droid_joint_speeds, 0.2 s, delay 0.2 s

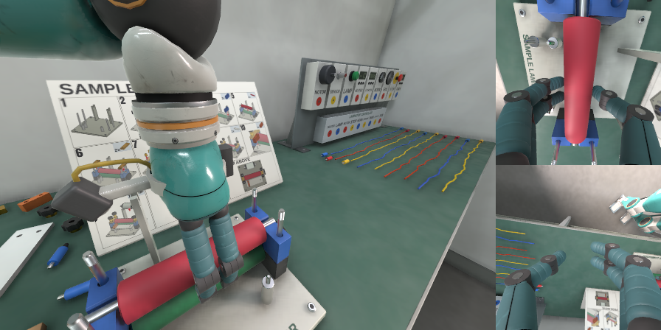R joints 136 96 -123 110 112 -83 -104, 388 -382 276, 0 0 -100, -71 70 0, 34, tips 0 -26 145, 12 25 147, -12 25 147. L joints 80 41 -75 119 -102 88 128, 333 53 80, -1 0 -100, 83 56 0, 36, tips 0 27 145, 12 -26 147, -12 -26 146. Torso joints 480. Base. Head 0 26. Camera 200 0 267, 90 0 -44, 0 -100 0

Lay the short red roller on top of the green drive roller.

[0.00, 0.00, 0.00, 0.00, 0.00, 0.00, 0.00, 0.73, 0.000, 0.000, 0.000, 0.000, 0.000, 0.000, 0.000, 0.000, 0.000, 0.01, 0.00, 0.01, 0.00, 0.02, 0.01, 0.00, 0.61, 0.000, 0.011, 0.000, 0.000, -0.007, 0.000, 0.000, -0.007, 0.000, 0.000, 0.000, 0.000, 0.00, 0.00, 0.00]
